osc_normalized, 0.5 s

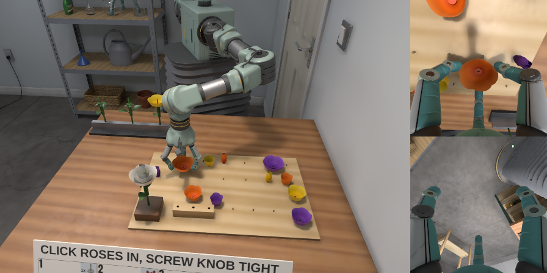R 348 -399 343, 0 0 -100, 0 100 0, 142, tips 0 -82 147, 71 41 147, -71 41 147. L 322 610 53, 0 0 -100, 99 17 0, 66, tips 0 40 146, 36 -21 146, -36 -20 146. Base. Camera 492 1307 672, -28 -76 -58, -94 34 0

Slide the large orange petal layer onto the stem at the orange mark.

[0.000, 0.000, 0.000, 0.000, 0.000, 0.000, -1.00, 0.000, 0.000, 0.000, 0.000, 0.000, 0.000, 0.000, 0.000, 0.000, 0.239, -0.452, 0.443, 0.003, 0.001, -0.342, 0.29, 0.000, 0.000, 0.000, 0.000, 0.000, 0.000, -0.007, -0.002, 0.004, 0.000, 0.000, 0.000]
